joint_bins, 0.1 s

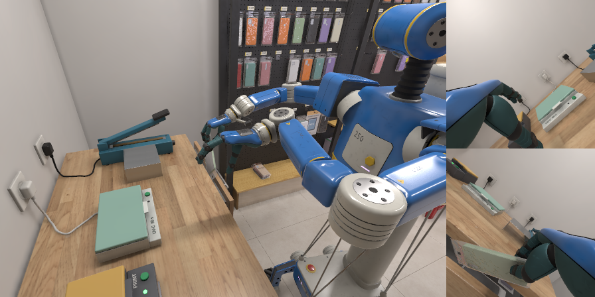R joints 8 80 -13 117 -132 38 -142, 579 -354 71, 36 7 -93, 92 15 37, 6, tips 15 34 124, 22 54 125, 3 55 125. L joints 81 36 -68 114 16 -105 91, 609 3 197, 56 11 -82, -80 -15 -58, 92, tips 15 7 125, 21 -101 126, 4 -101 125. Torso joints 575. Base. Camera 696 537 567, -17 -84 -51, -98 19 1

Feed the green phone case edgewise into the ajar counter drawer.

123 118 127 125 114 122 129 0 128 128 128 128 128 128 128 128 128 128 128 128 128 128 128 128 245 128 128 128 128 128 128 128 128 128 128 128 128 128
